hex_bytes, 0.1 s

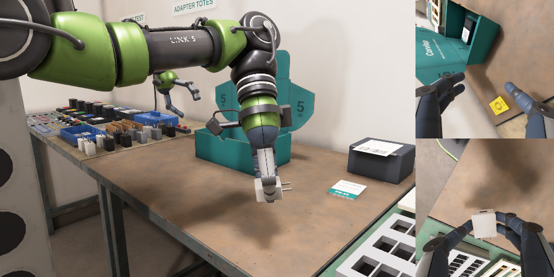R 95 208 460, 15 98 11, 10 -12 99, 32, tips 0 -25 144, 12 24 147, -12 24 146. L -75 158 1042, 66 71 -26, -66 71 26, 70, tips 0 44 146, 12 -43 147, -12 -43 147. Base. Camera 299, -1 26 97, 100 3 0

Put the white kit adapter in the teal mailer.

82197572572277173ADD7800800800800800800800800800800800800800800800713800800800800800800800800800800800800
